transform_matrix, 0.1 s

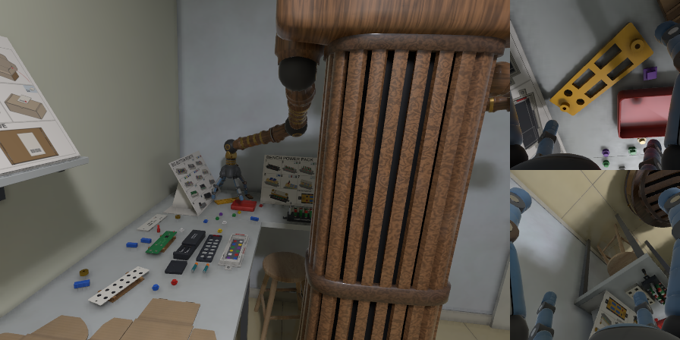R 428 -350 287, 0 0 -100, 0 100 0, 195, tips 0 -110 179, 109 0 179, 0 109 179, -109 0 179. L 671 552 45, 0 0 -100, 58 -81 0, 190, tips 0 105 179, 145 0 159, 0 -105 180, -143 0 160. Base. Camera -856 294 553, 97 7 -23, 9 -100 4
right matrix: -1.000 0.001 -0.001 0.428 0.001 1.000 -0.001 -0.350 0.001 -0.001 -1.000 0.287; gripper: 0.195; thumb: 0.000 -0.110 0.179; index: 0.109 0.000 0.179; middle: 0.000 0.109 0.179; ring: -0.109 0.000 0.179
left matrix: 0.813 0.582 -0.001 0.671 0.582 -0.813 0.003 0.552 0.001 -0.003 -1.000 0.045; gripper: 0.190; thumb: 0.000 0.105 0.179; index: 0.145 0.000 0.159; middle: 0.000 -0.105 0.180; ring: -0.143 0.000 0.160
base: 0.000 0.000 0.000

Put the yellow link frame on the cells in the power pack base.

left matrix: 0.814 0.581 0.000 0.671 0.581 -0.814 0.003 0.551 0.001 -0.002 -1.000 0.046; gripper: 0.186; thumb: 0.000 0.103 0.180; index: 0.144 0.000 0.159; middle: 0.000 -0.102 0.180; ring: -0.144 0.000 0.159
